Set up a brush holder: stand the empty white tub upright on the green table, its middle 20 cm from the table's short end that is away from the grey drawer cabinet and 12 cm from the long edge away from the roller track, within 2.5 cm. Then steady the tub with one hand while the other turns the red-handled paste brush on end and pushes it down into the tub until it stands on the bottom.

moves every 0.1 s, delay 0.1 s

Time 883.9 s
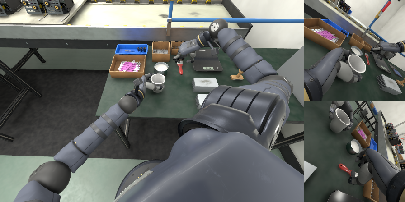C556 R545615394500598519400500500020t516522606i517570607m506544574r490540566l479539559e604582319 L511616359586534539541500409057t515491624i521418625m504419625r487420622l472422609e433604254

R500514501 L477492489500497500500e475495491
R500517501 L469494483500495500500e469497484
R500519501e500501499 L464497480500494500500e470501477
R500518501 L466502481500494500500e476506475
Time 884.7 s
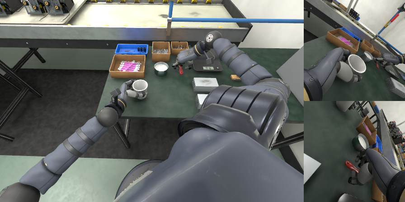C556 R545628395500598519400500500020t516522606i517570607m506544574r490540566l479539559e603584318 L490616348581534548551500414057t515491624i521418625m504419625r487420622l472422609e416605240

R500504500 L499504499
R500502500
hold
L499503500
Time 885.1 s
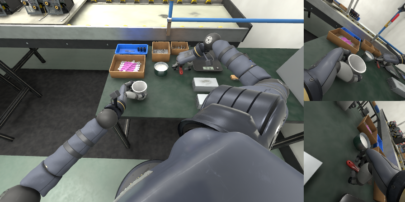C556 R545630395500598519400500500020t516522606i517570607m506544574r490540566l479539559e603585318 L490617348581534548551500414057t516491624i521419625m504419625r487420622l473422609e416606239

hold
Lt498487499l500501500
R500502500
R500504500
R500505500
R499505500
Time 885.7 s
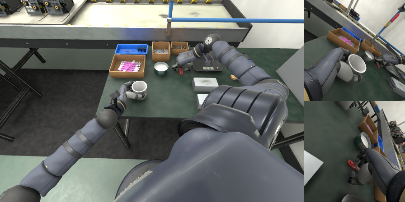C556 R545631395500598519400500500020t516522606i517570607m506544574r490540566l479539559e603585318 L490617348581534548551500414057t516491624i521419625m504419625r487420622l473422609e416606239

R499505500
R500506500
R500507499
R500500500i499502502 L500500500500500500500
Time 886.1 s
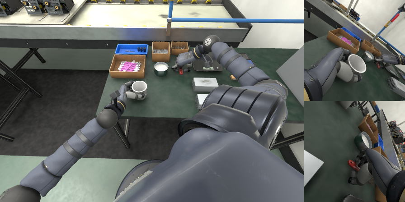C556 R545632395500598520400500500019t516522606i517570606m506544574r490540566l479539559e603586318 L490617348581534548551500414057t516491624i521418625m504419625r487420622l473422609e416606239

hold
hold
Ri500502502
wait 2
R500502499i499503501
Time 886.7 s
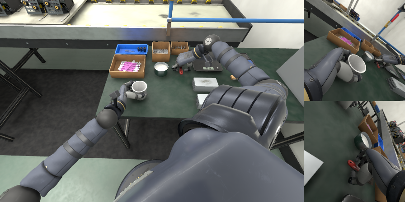C556 R545631395500598519400500500020t516522606i517570608m506544574r490540566l479539559e603586318 L490617347581534548551500414057t516491624i521418625m504419625r487420622l473422609e416606239

R500503499t501504500i500497501 Lt497487499i499506500m501503500r501501500
Rt501505500i500495500
hold
R501503500499500499500i501495500
Rt500502500i500495500
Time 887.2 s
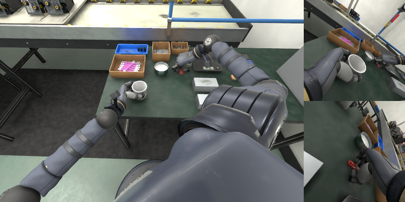C556 R545631395500598519400500500013t517527606i517567607m506544574r490540566l479539559e603586318 L490617348581534548551500414057t515491624i521419626m505419625r488420622l473422609e416606239

hold
Rt500503500i500496501
Rt500503500i500496501
Rt500501500i500501500
Rt500502499i500498499m500500499r500500499
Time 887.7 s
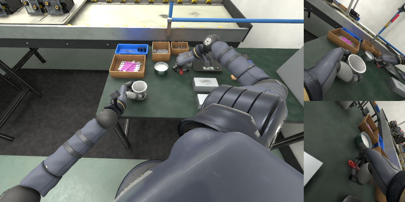C556 R545631395500598519400500500008t517530607i518562608m506544574r490540566l479539559e603585319 L490617348581534548551500414057t515491624i521419626m505419625r488420622l473421609e416606239

Rt501505497i501494497m500500497r500500497l500500497
Rt501508497i501491497
Rm500500497r500500497
Rt501508497i502491497m500500497r500500497l501501498
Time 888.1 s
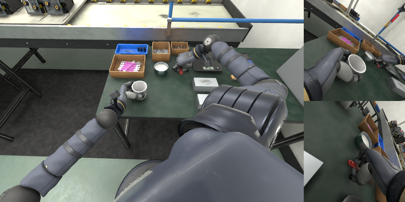C556 R545632395500598519400500500007t517531606i518562607m506544572r490540563l479539557e603585318 L490617347581534548551500414057t515491624i521419626m505419625r488420622l473421609e416606239

Rm500500497r500500497l501501498
Rm500500497r500500497l501501498
R501503499m500500497r500500497l500500498
R501502499
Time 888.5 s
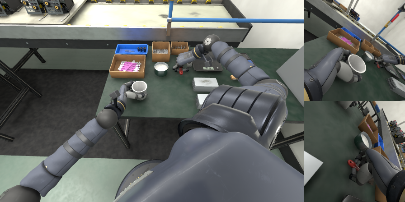C556 R545631395500598519400500501006t518532606i519562607m506544568r491540560l479541554e603585319 L490617347581534548551500414057t515491624i521419626m505419625r488420622l473421609e416606239

R501499499m500500497r499501498l500500498
R500495499499501501500
R499486499497503502500 Lt499488499
R497478498494504504500i501490496m500501498r500501499l500501499
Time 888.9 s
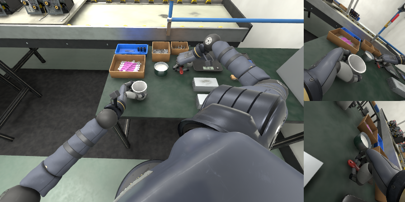C556 R545630394499598517400499502006t518532606i519562607m506544564r490541558l479541552e603585318 L490617347581534548551500414057t515491624i521419626m505419625r488420622l473421609e416606239

R495470497492506506500
R494466496489508507500
R492463495487509508500r500501499
R491464494487510509500
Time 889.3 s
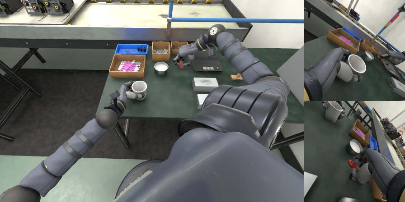C556 R543617392492600504401491512007t518532606i518561608m506545563r490541557l478542552e603583320 L490617347581534548551500414057t515491624i521419626m505419625r488420622l473422609e416606239

R489466492487511510500e501495502
R486468490486511510500e502496500
R483471487486510510500
R481474485486510510500
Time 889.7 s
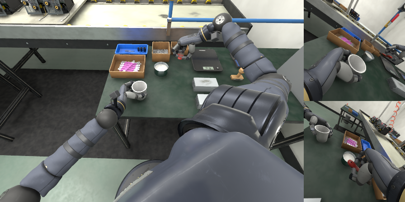C556 R537602388477596487406482530007t518532606i518561608m506545563r490542556l478542551e603581321 L490617347581534548551500414057t516491624i521419626m505419625r488420622l473422609e416606239

R480476483486510510500
R479477482486510509500
R478477482486511509500
R478478482486511510500
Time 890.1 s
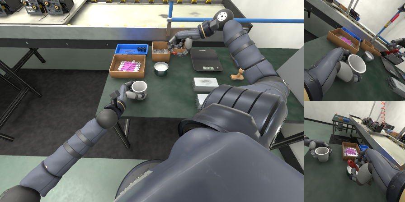C556 R528592380462588472415478548007t518532606i518561608m506545563r490542556l478542551e603583319 L490617347581534548551500414057t516491624i521419626m505419625r488420622l473422609e416606239

R477480481487510510500e502506492
R476482481487510510500e502506491
R474486479486511510500e502508489
R473490477486511510500
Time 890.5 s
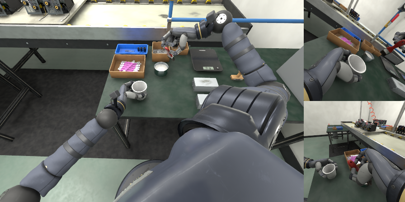C556 R517583371445575463427478565007t518532606i518561608m506545563r490542556l478542551e604586316 L490617347581534548551500414057t516491624i521419626m505419625r488420622l473422609e416606239

R471493475486510510500
R470495474486510510500
R469497474486511510500
R469497474486511510500
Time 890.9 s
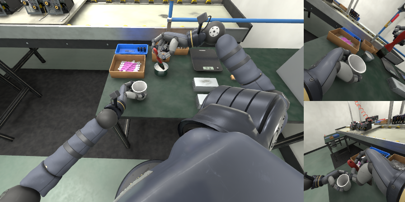C556 R504580360429558459441484579007t518532606i518561608m506545563r490542556l478542551e604591311 L490617347581534548551500414057t516491624i521419626m505419625r488420622l473422609e416606239

R469497474486510510500e503501492
R469497474487510509500e504499495
R472497476488509508500e501500498
R477497480489508508500
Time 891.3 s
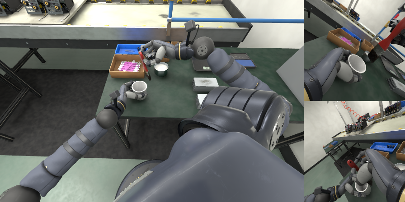C556 R491577349417540461455493589007t518532606i518561608m506545563r490542556l478542551e605592307 L490617347581534548551500414057t516491624i521419626m505419625r488420622l473422609e416606239

R484498486492506506500
R489499491495504503500t500507497i501490494r500501499l500500499
R495499496
hold
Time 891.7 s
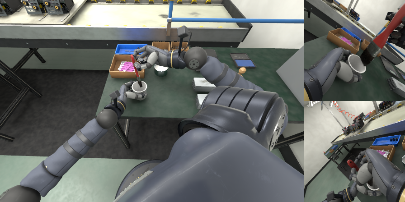C556 R484577344411530464463500593007t518532606i518561608m506545563r490543556l478542551e604594307 L490617347581534548551500414057t516491624i521419626m505419625r488420622l473422609e416606239

R500500500
R500500500500500501500
R500500500
hold
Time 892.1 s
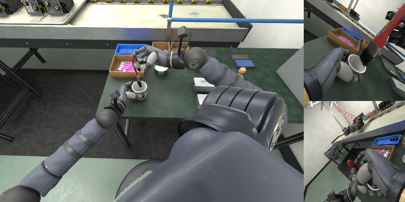C556 R484576343411529465463500593007t518532606i518561608m506545563r490543555l478542550e604594307 L490617347581534548551500414057t516491624i521419626m505419625r488420622l473422609e416606239

R500501500
R500503500501500500500
R500506501502500501500
R499513501503500502500
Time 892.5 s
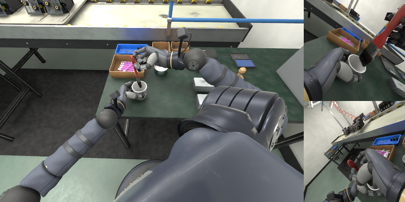C556 R484577343411529465463499593007t518531606i518561608m506545563r490543555l478542550e604595306 L490617347581534548551500414057t516491624i521419626m505419625r488420622l473422609e416606239

R499520501503500503500
R498526500502500502500e502504489
R496529499502500501500 Lt499487499i501505499m499502499r499501500
R495529498
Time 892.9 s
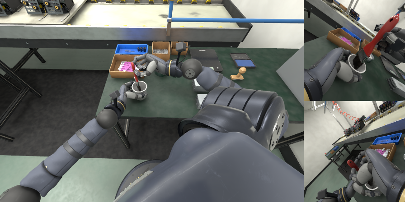C556 R483586344410528466463494593007t518531606i518561608m506545563r490543555l478542550e604597302 L490617347581534548551500414057t516491624i521419626m505419625r488420622l473422609e416606239

R496526498
R497521498
R497517499
R498513499
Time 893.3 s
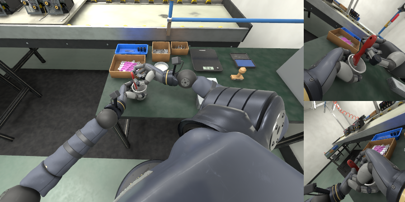C556 R482597343410528466463493593007t518531606i518561608m506545563r490543555l478542550e604599300 L490617347581534548551500414057t516491624i522419625m504419625r487420622l473422609e416606239

R499509499
R500505500
R500503500
hold
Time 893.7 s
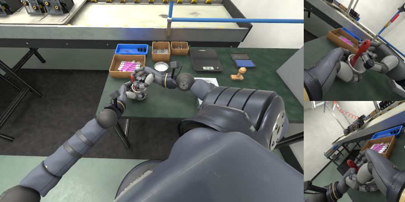C556 R481600343410528466463493593007t518531606i518561608m506545563r490543555l478542550e604599299 L490617347581534548551500414057t516491624i522418625m504419625r487420622l473422609e416606239

hold
R500501500t499505498i501492496
Rt500502499i501497499
R500500500t500499500i500501500
Rt500498500i500502500
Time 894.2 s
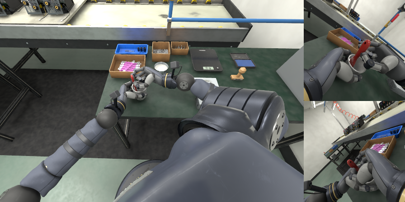C556 R481600343410528466463493593007t519531607i518562608m506545563r490543555l478542550e604599299 L490617347581534548551500414057t516491624i522418625m504419625r487420622l473422609e416606239

Rt500496501i500503499
R500499500t499495501i499504500
Rt498490501i498510500m500499505r500498504l500499503
R501499500t499493500m500498507r500499503
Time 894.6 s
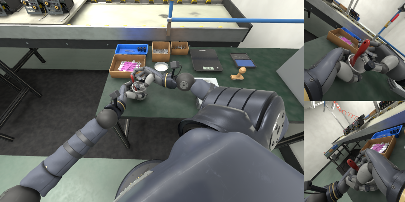C556 R481600343410528466463493593015t518526608i517566608m506545563r490543556l478542551e604599299 L490617347581534548551500414057t516491624i522418625m504419625r487420622l473422609e416606239

R502499501t499496499m500499508r500498507l501498506
R504499502m500500506r500499504l501499503 Lt499490500i499504500r501501500
R509498504m500501504 Lt500497500i500501500m500501500r500501500l500501500
R514496505r500500502l500500502 Lt500501500i500499500m500499500r500499500l500499500
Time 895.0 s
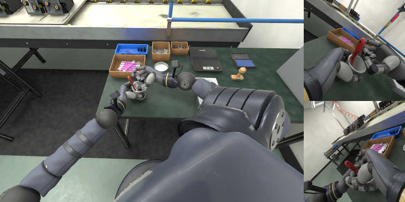C556 R483599343410528466463493593023t517520607i516574608m506543572r490540562l479539556e605598299 L490617347581534548551500414057t516491624i521418625m504419625r488420622l473422609e416606239

R519492507m500500501e512484495 Lt500502500i500498500m500498500r500498500l500497500
R523488509m500500501r500500502e509493487 L500500500t500503500i500497500m500496500r500496500l500497500
R527483510r500500502l500500502e505500482 Lt500504500i500496500m500495500r500495500l500495500
R529479511e503502481 L500499500t499510500i500488500m500488500r500486500l500486498
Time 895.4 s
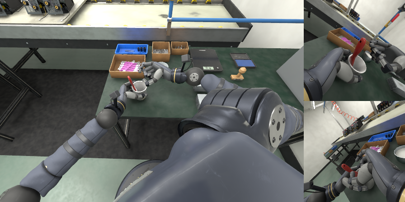C556 R491595347410528466463493593024t517520607i516574608m506544574r490540564l478539558e609592297 L490617347581534548551500414064t516494624i522416625m504416625r487417622l473419609e416606239

R528478510l501500501e502502485 Lt499516499i500485501m500481500r500483500l500482495
R524481509r500500501e501502489 L500499500t500514498i500483499m500482500r500481500l500485494
R517487506e500502494 Ll500492496
R510492504e500501497 L500499500t500504499i499495498
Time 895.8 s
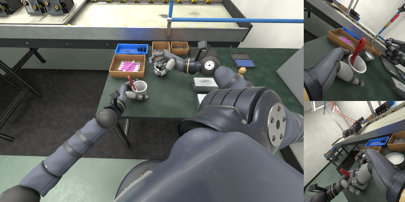C556 R503587351410528466463493593024t517520607i516574608m506544574r490540566l479539559e611593290 L490617347581534548551500414096t515511623i522396625m504396625r487396622l473400604e416606239

R505496502e500500499 L498499498t500501500i499498499l500499500
L494497497i500499500
L489496494
L484495491l499498499
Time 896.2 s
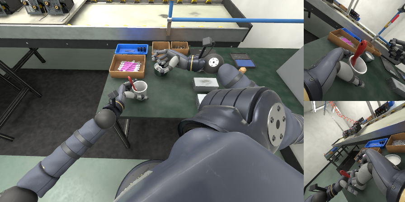C556 R505585352410528466463493593024t517520607i516574608m506544574r490540566l479539559e611593289 L488616347581534548551500414096t515513623i521395624m504394625r487393622l473397603e415606238

L479492488
L476487486
L474482484e472481486
L473478484
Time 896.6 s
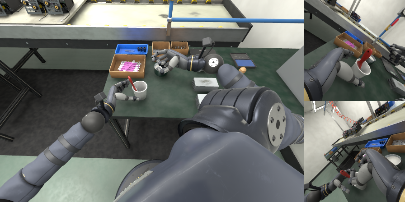C556 R504585352410528466463493593024t517520607i516574608m506544574r490540566l479539559e611593289 L479612341581534549552500414096t515512623i521394624m504394625r487393622l472396602e408603233

L474477485
L478479487
L484484491
L490490495
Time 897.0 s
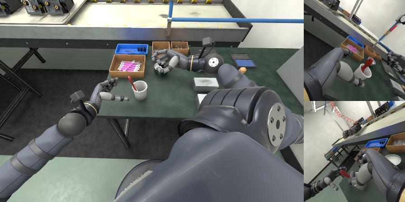C556 R504585352410528466463493593024t517520607i516574608m506544574r490540566l479539559e611593290 L469602335581534549552500414096t515512623i521394624m504394625r487393622l472396602e397593227

L496496498
L499499499
hold
hold
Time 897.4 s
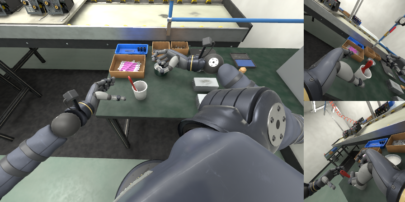C556 R504585352410528466463493593024t517520607i516574608m506544574r490540566l479539559e611593289 L467600334581534548551500414096t515512623i521394624m504394625r487393622l472396602e394591225

hold
hold
hold
hold
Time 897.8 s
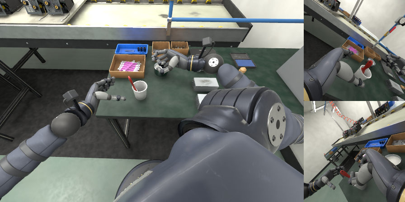C556 R504585352410528466463493593024t517520607i516574608m506544574r490540566l479539559e611593289 L467600334581534548551500414096t515512623i521394624m504394625r487393622l472396602e394591225

hold
hold
hold
hold
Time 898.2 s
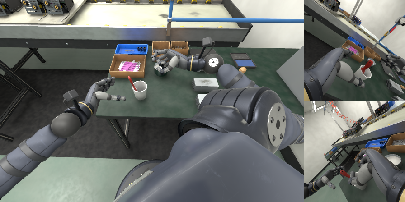C556 R504585352410528466463493593024t517520607i516574608m506544574r490540566l479539559e611593289 L467600334581534548551500414096t515512623i521394624m504394625r487393622l472396602e394591225

done
